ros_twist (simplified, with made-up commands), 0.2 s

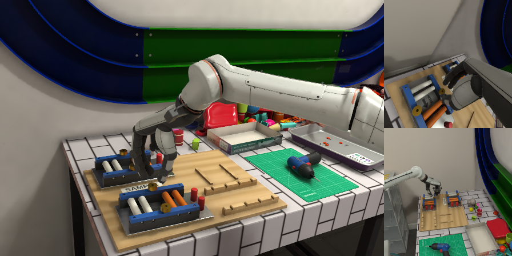R 640 267 104, -1 -1 -100, 95 30 -2, 28, tips 21 42 176, 34 91 178, 9 91 178, -14 57 94, -31 55 84. Camera -23 685 539, 73 -58 -37, -60 -80 7

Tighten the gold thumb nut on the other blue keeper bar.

twist: {linear: {x: -0.001, y: 0.000, z: -0.015}, angular: {x: 0.00, y: -0.01, z: 0.12}}
gripper: {position: 0.028}
thumb: {thumb_x: 0.000, thumb_y: 0.000, thumb_z: 0.000}
index: {index_x: 0.000, index_y: 0.000, index_z: 0.000}
middle: {middle_x: 0.000, middle_y: 0.000, middle_z: 0.000}
ring: {ring_x: 0.000, ring_y: 0.000, ring_z: 0.000}
little: {little_x: 0.000, little_y: 0.000, little_z: 0.000}
